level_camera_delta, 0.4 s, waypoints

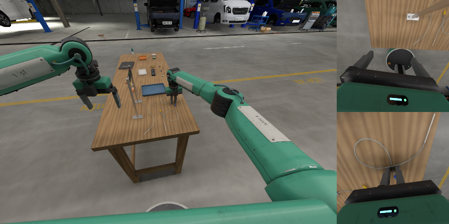R 39 522 648, 2 100 -7, 96 0 28, 16. L -271 312 364, 0 100 0, 100 0 6, 110. Camera 536, 0 69 72, 100 0 0

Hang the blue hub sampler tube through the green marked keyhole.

R500501499500496500500 L500500500500500500500
